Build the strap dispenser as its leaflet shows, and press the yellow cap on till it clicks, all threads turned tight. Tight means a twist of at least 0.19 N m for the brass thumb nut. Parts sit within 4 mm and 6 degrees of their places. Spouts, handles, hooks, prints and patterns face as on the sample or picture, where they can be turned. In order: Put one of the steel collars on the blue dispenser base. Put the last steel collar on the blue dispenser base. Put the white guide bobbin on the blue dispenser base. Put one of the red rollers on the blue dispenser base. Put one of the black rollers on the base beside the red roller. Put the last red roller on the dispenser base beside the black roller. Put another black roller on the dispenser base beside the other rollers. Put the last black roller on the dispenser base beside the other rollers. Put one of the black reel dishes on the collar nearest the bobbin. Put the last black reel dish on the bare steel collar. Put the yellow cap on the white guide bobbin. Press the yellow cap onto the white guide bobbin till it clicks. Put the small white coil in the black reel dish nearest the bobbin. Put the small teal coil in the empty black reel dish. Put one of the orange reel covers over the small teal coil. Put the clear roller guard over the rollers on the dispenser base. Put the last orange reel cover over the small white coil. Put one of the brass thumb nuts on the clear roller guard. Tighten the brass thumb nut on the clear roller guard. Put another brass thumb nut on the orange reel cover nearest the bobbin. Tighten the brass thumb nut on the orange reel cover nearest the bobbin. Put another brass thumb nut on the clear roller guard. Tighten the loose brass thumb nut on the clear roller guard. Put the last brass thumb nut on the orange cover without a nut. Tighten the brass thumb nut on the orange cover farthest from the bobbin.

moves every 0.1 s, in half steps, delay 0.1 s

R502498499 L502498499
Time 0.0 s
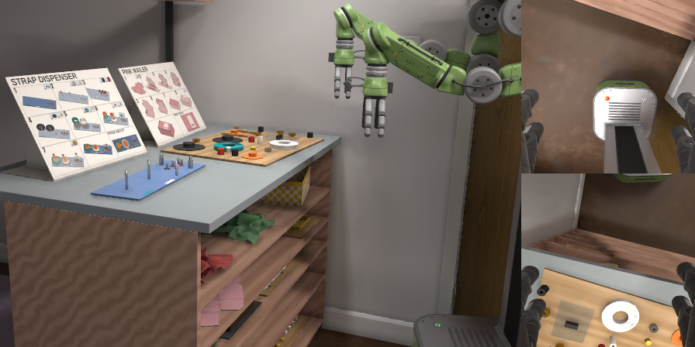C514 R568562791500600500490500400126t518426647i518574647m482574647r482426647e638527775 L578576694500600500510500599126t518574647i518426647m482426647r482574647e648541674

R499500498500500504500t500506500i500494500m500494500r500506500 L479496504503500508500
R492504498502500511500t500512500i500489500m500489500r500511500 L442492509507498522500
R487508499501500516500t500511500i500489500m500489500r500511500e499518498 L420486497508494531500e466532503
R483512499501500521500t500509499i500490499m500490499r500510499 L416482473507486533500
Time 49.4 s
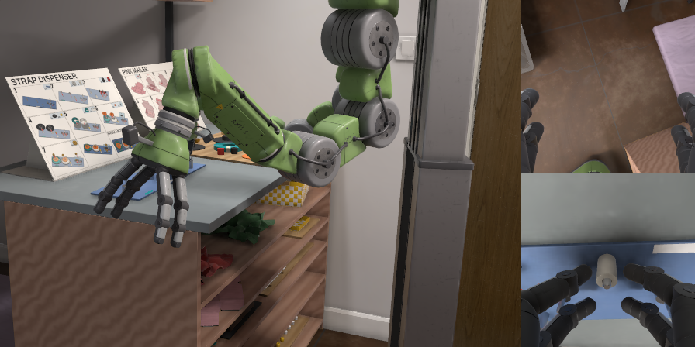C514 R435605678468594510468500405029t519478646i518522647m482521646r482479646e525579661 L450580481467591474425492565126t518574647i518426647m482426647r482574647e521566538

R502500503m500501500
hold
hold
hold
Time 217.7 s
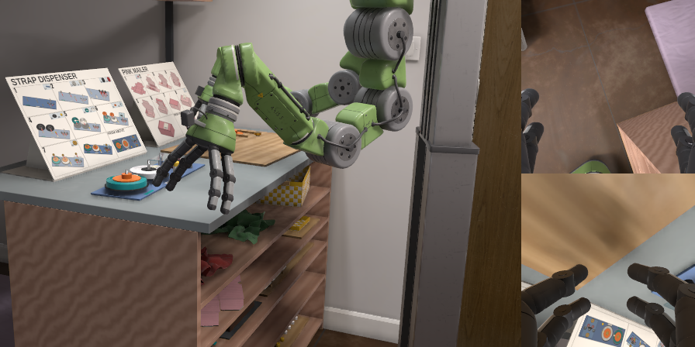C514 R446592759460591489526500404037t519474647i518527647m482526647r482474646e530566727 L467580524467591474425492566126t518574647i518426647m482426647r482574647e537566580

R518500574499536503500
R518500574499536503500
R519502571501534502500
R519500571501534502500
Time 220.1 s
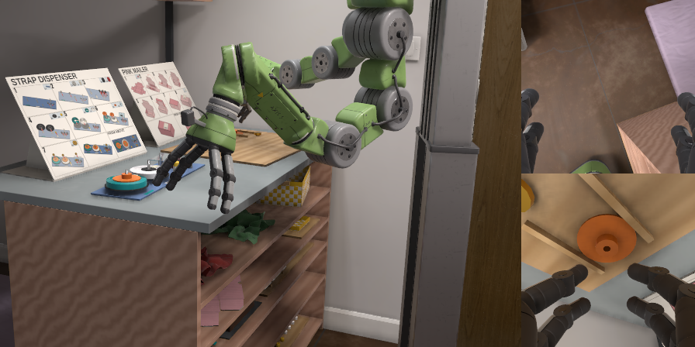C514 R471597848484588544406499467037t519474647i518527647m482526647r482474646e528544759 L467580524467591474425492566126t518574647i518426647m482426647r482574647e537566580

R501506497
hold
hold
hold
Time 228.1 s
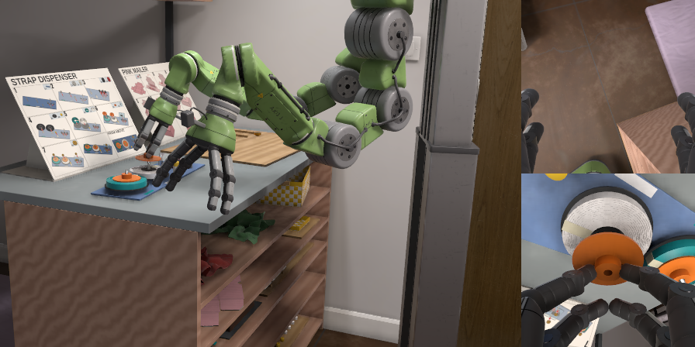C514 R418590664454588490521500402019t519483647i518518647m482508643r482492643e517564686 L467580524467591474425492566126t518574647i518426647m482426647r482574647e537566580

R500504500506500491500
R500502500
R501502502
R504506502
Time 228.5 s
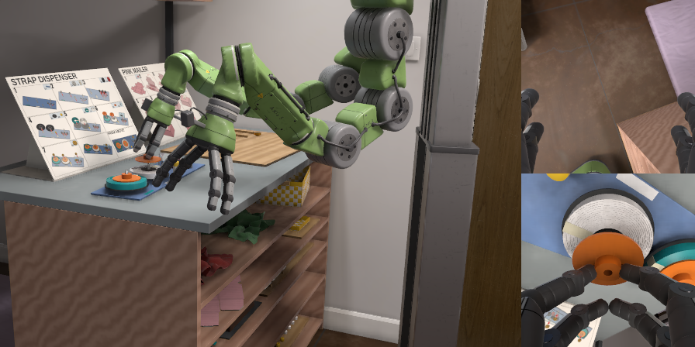C514 R418592664458590493521502402019t519483647i518518647m482508643r482492643e515562685 L466580524467591474425492566126t518574647i518426647m482426647r482574647e537566580

R504508502
R504510502
R501510502
R501508502
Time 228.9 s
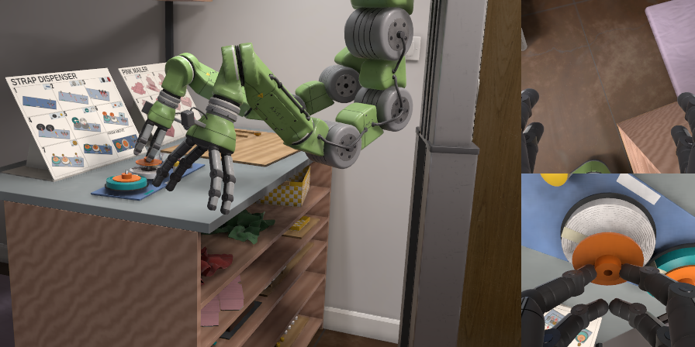C514 R418594664458590492521502402019t519483647i518518647m482508643r482492643e516563685 L467580524467591474425492566126t518574647i518426647m482426647r482574647e537566580

R501508502
R504510502
R504514502t500509496i500487495m500498499r500502499
R501514502t500508497i500489496m500499500r500501500
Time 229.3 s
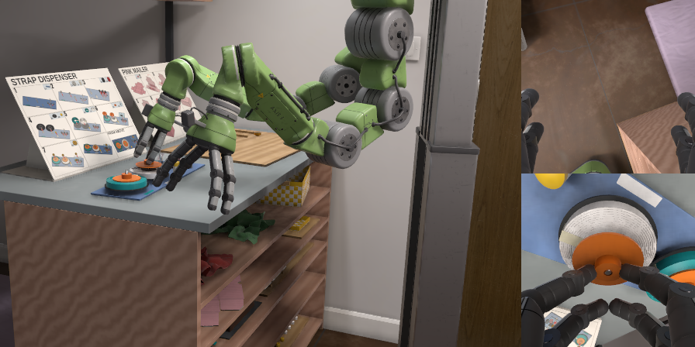C514 R418596664458590492521502402019t518483647i518518646m482508643r482492643e516564685 L467580524467591474425492566126t518574647i518426647m482426647r482574647e537566580

R501508502t500506498i500492497m500501500r500499500
R503506501t500502499i500497499m500501500r500499500
Rt500499500i500501500
Rt500499500m500501500r500499500
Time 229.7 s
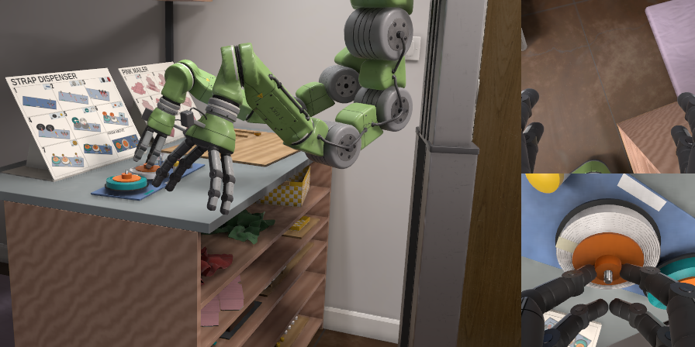C514 R418598664458590492521502402021t518482647i518519646m482508643r482492643e517565685 L467580524467591474425492566126t518574647i518426647m482426647r482574647e537566580

Rt500498500i500502500m500502500r500498500
Rt500498500i500502500m500503500r500497500
Rt500495500i500505500m500507501r500493501
Rt500493500i500510500m500513502r500487502
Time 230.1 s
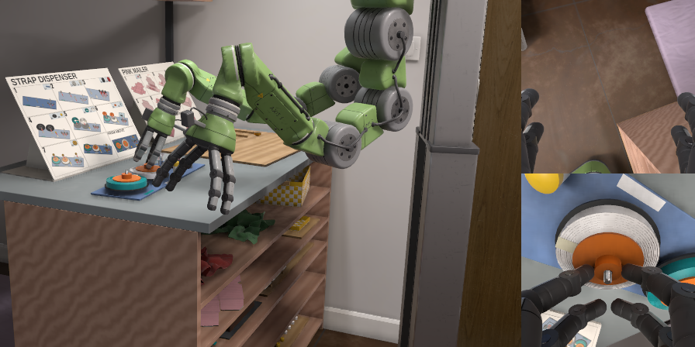C514 R418598664458590492521502402026t518479647i518521646m482512643r482489643e517565685 L467580524467591474425492566126t518574647i518426647m482426647r482574647e537566580

Rt500495500i500510500m500513503r500487503
Ri500509500m500510502r500490502
R503498501r500494502
R503484501m500503501
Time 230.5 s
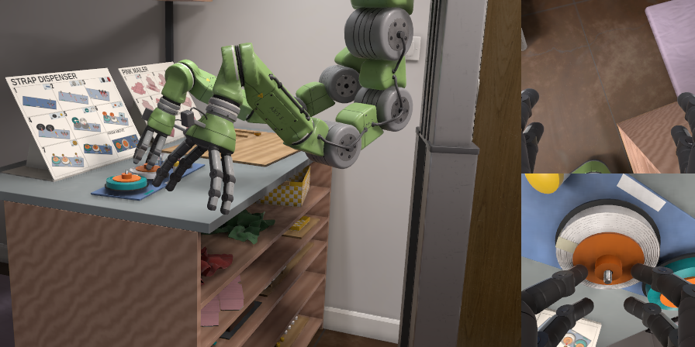C514 R418598664458590492521502402041t518474647i518531646m482525646r482476646e517565685 L467580524467591474425492566126t518574647i518426647m482426647r482574647e537566580

R503466505t500499500m500503501r500497501
R504452528500506500500i500497501r500498500
R507448555499510498500i500496501
R511466581499516498500i500496500
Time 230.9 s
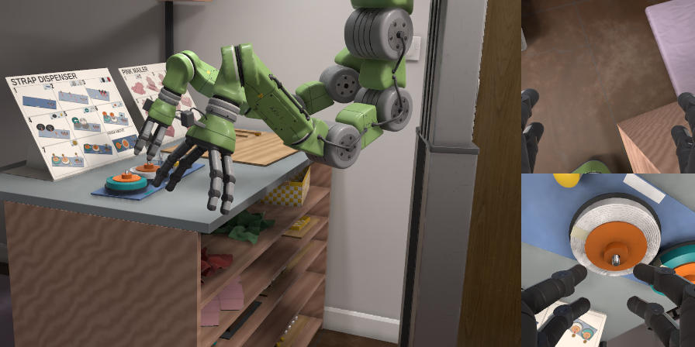C514 R419589670458590494517501401041t518473647i518530647m482527647r482473647e516562687 L467580523467591474425492566126t518574647i518426647m482426647r482574647e537566580

R514490596501518497500
R513502603501520497500
R513504603501520497500i500499500
R515506602501520497500
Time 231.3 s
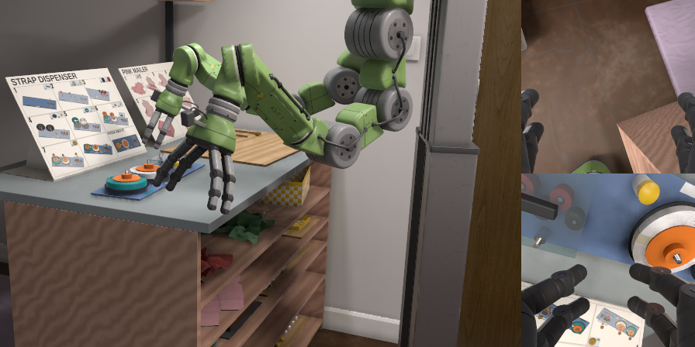C514 R422588691459591500503501400039t518473647i518528647m482527647r482473647e518564695 L467580524467591474425492566126t518574647i518426647m482426647r482574647e537566580

R513504603502520499500
R513504603501520497500
R512504601499520498500e505494537 Le498502501
R513504603499520498500
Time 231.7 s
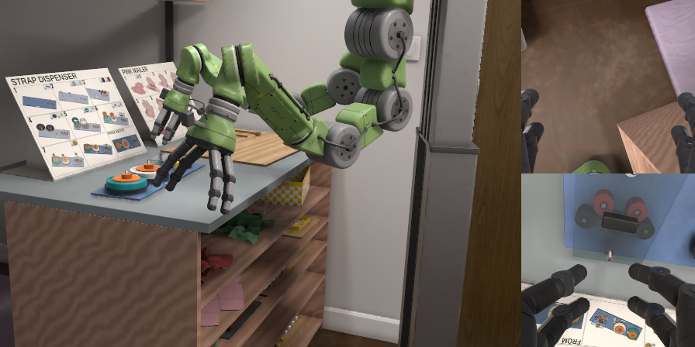C514 R425589714460592505487500401039t518473647i518528647m482527647r482473647e519565704 L467580524467591474425492566126t518574647i518426647m482426647r482574647e537566580

R515506602501520497500
R515506602501520497500
R514504600502520499500
R515504602500522500500
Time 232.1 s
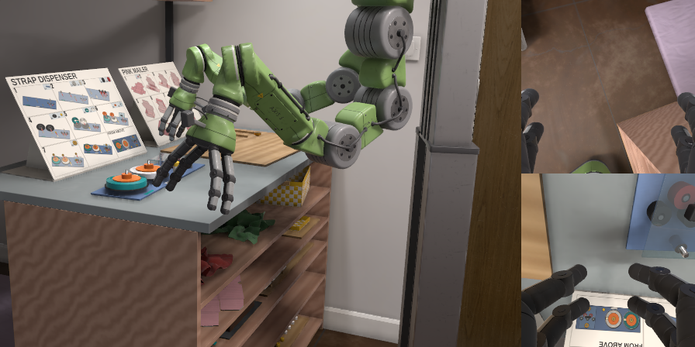C514 R428591736463592511473501404039t518473647i518527647m482527647r482473647e520564712 L467580524467591474425492566126t518574647i518426647m482426647r482574647e537566580

R515504602499522498500
R515504602501520497500
R513502603502520499500
R514504600500520500500
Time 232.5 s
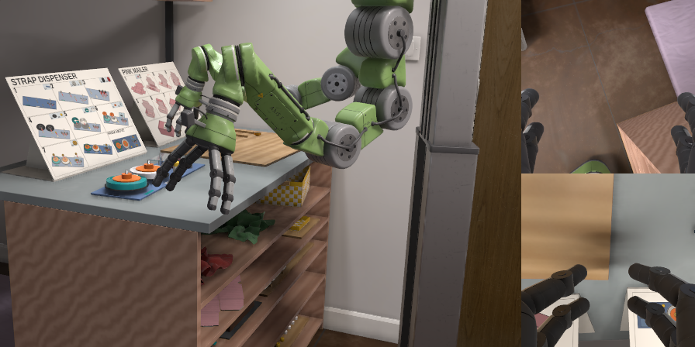C514 R432592759467593516458501409039t518473647i518527647m482527647r482473647e519561721 L467580524467591474425492566126t518574647i518426647m482426647r482574647e537566580

R514504600499520498500
R515504602499520498500
R514502600500520500500
R516504596502520499500
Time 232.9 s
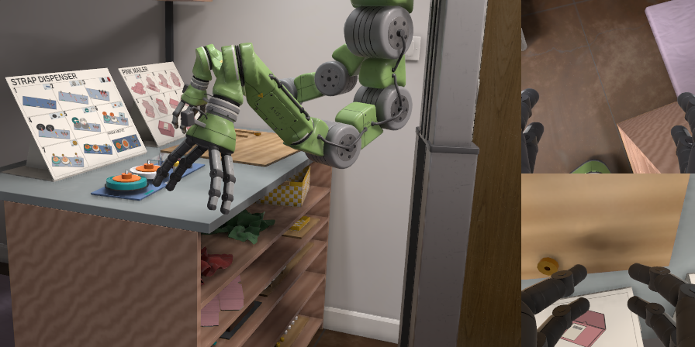C514 R435593782470593520445500417039t518473647i518527647m482527647r482473647e517556731 L467580524467591474425492566126t518574647i518426647m482426647r482574647e537566580

R515504590499518498500
R512508575499514498500
R510512557500512500500
R506518532
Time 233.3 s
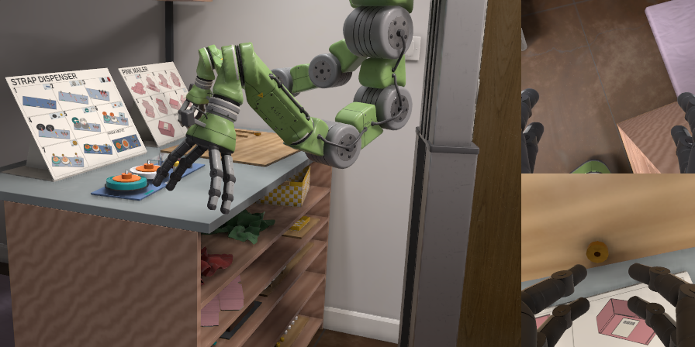C514 R438596799474594522435500424039t518473647i518527647m482527647r482473647e515549740 L467580524467591474425492566126t518574647i518426647m482426647r482574647e537566580

R504520510
R502512499
hold
hold
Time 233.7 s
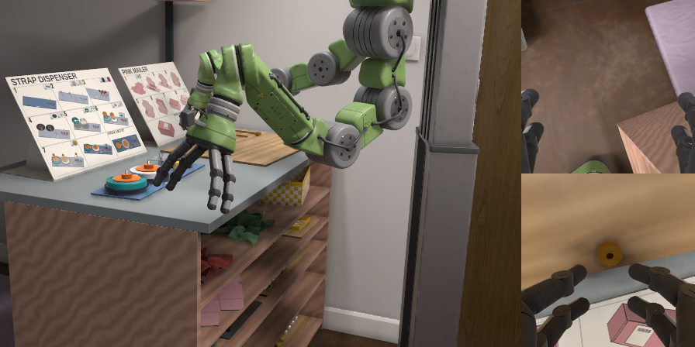C514 R438599800474594522435500424039t518473647i518527647m482527647r482473647e516550740 L467580524467591474425492566126t518574647i518426647m482426647r482574647e537566580

hold
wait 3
R502498496
hold
hold
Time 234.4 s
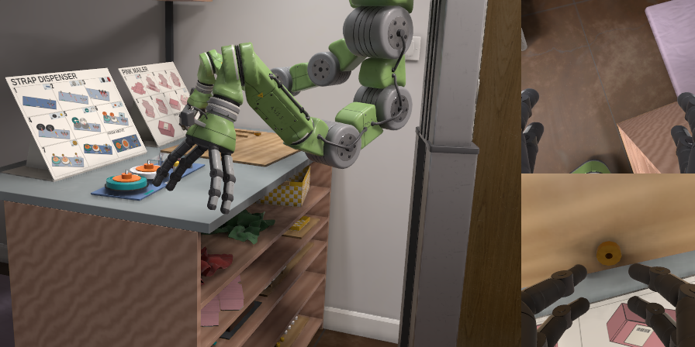C514 R438599800474594522435500424039t518473647i518527647m482527647r482473647e516550740 L467580524467591474425492566126t518574647i518426647m482426647r482574647e537566580

hold
R502506499
R502516499
R502524499
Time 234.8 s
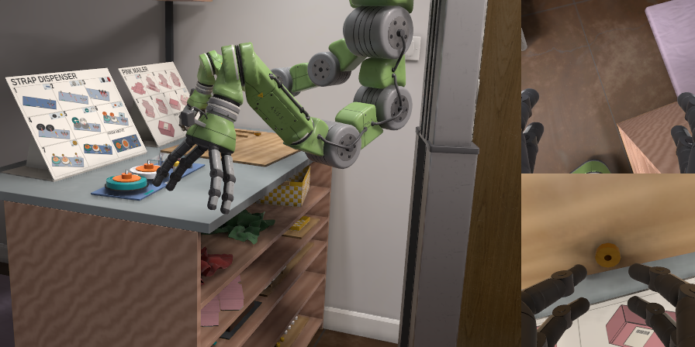C514 R438601800474594522435500424039t518473647i518527647m482527647r482473647e516550740 L467580524467591474425492566126t518574647i518426647m482426647r482574647e537566580

R502524499t500503500i500497500m500497500r500503500
R502520499t500506500i500495500m500494500r500505500
R502514499i500495500r500505500
R502506499t500506500i500495500m500494500r500505500
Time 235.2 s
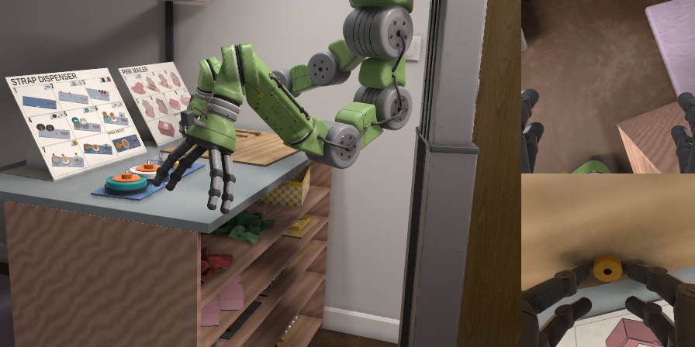C514 R438606800474594522435500424030t518478647i518523647m482523647r482477647e516551740 L467580524467591474425492566126t518574647i518426647m482426647r482574647e537566580

Ri500495500m500495500r500505500
Rt500503499i500496499m500496499r500504499
Rt500507498i500490497m500490497r500510497
Rt500508497i500489496m500490496r500510496
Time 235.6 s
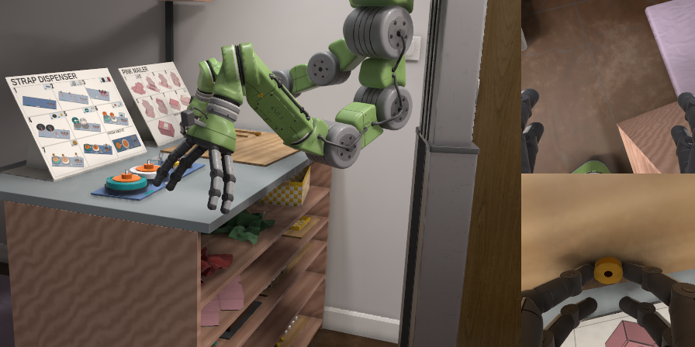C514 R437606800474594522435500424023t518481646i518520646m482516646r482483646e516552740 L467580524467591474425492566126t518574647i518426647m482426647r482574647e537566580

Rm500491497
Rt500508498i500489497r500504499
hold
hold
R501482494
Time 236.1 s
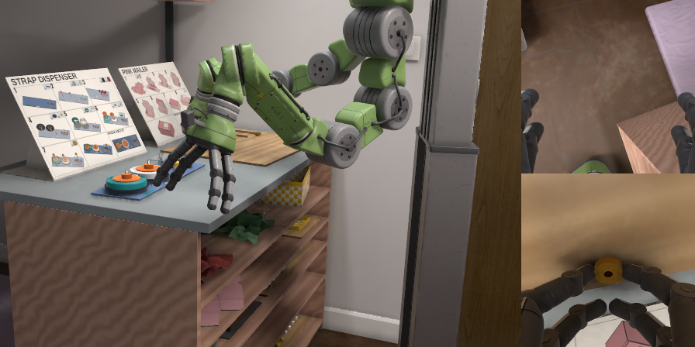C514 R438606800474594522435500424021t518482647i518519646m482508643r482491643e516552740 L467580524467591474425492566126t518574647i518426647m482426647r482574647e537566580

R499466484500498500500
R494462454500492500500
R488470422500486500500
R485478405500484500500t500508497i500488496m500499500r500501500
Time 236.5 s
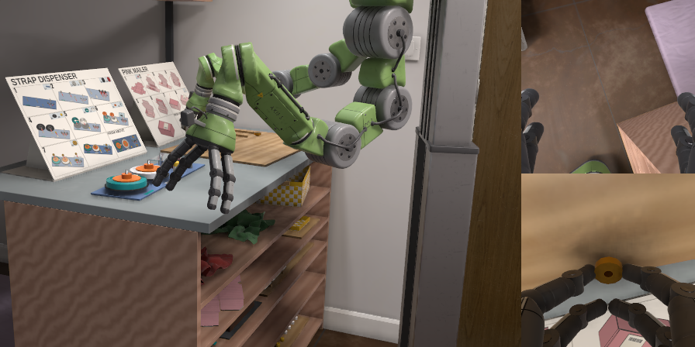C514 R436600793473594521438500422021t518482647i518520646m482507643r482491643e516554735 L467580524467591474425492566126t518574647i518426647m482426647r482574647e537566580

R483484399500482500500t500510496i500485495m500497499r500504499
R482488398500480500500t500512495i500483494m500495498r500506498
R483490399500482500500t500513495i500481493m500493497r500507497
R485490398497482499500t500514494i500479491m500491496r500508496
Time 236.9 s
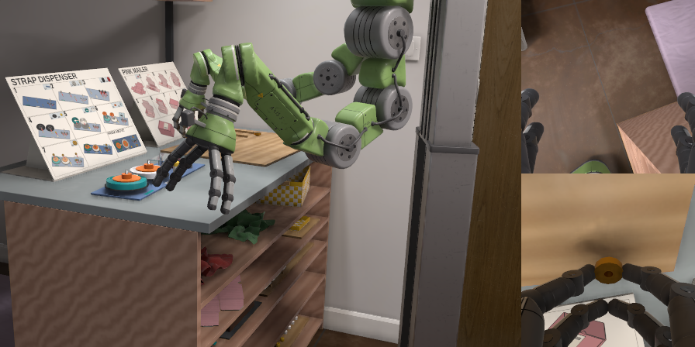C514 R431597771470594518449501414021t518483646i518519646m482506643r482493643e517559725 L467580524467591474425492566126t518574647i518426647m482426647r482574647e537566580

R485490398497482499500t500516493i500476490m500490495r500510495
R483488399500482500500t500514494i500479491m500492496r500508496
R483488399500480500500t500509496i500486495m500499499r500501499
R483490399497480499500t500507498i500489497m500503501r500498501
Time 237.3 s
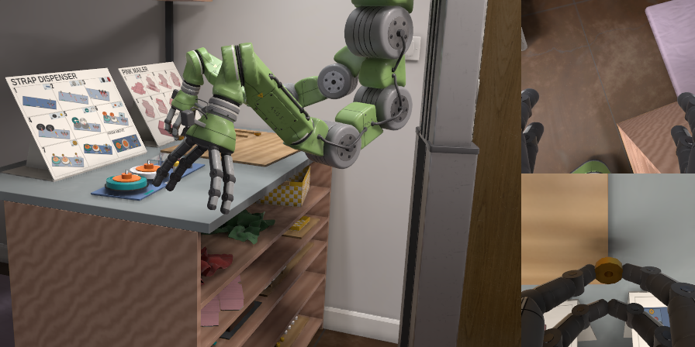C514 R427595748468594514462501408020t519483646i518519646m482505642r482493642e516561716 L467580524467591474425492566126t518574647i518426647m482426647r482574647e537566580

R483488399498482501500r500498501
R484490401500482500500
R485490403499482498500
R485490410497484499500
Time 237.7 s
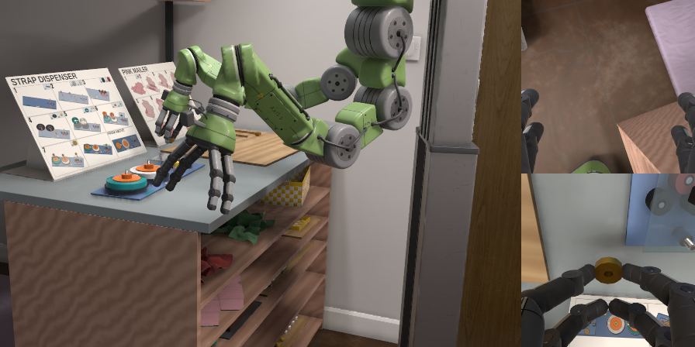C514 R423593726467594509475500403021t519482647i518519647m482508643r482492643e514561707 L467580524467591474425492566126t518574647i518426647m482426647r482574647e537566580

R488492422498486501500
R493500440500488500500
R496508460500492500500
R499516479498496501500
